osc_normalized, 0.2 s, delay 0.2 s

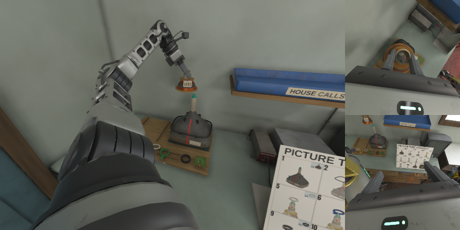R 211 -179 590, 57 61 -55, 81 -52 27, 110. L 397 630 399, 57 -17 -80, -29 -96 0, 35. Base. Head 66 31. Camera 76 83 547, 35 78 -51, 91 -41 0

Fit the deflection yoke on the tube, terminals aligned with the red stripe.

[0.000, 0.000, 0.000, 0.000, 0.000, 0.000, -1.00, 0.045, -0.028, -0.079, 0.001, 0.002, -0.115, 0.98, 0.000, 0.000, 0.000, 0.000, 0.000]
